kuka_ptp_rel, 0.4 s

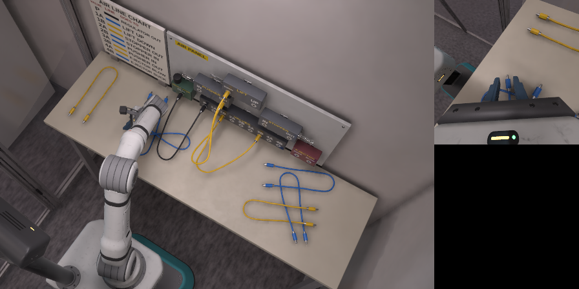R joints -19 25 101 34 71 -126, 475 266 919, -36 44 -82, 79 62 -1, 28. Torso joints 371. Base. Camera 12 -357 2536, 35 17 -92, 53 -85 4

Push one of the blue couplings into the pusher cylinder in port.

PTP_REL {A1 0.06, A2 0.21, A3 0.12, A4 0.19, A5 -0.14, A6 -0.46}
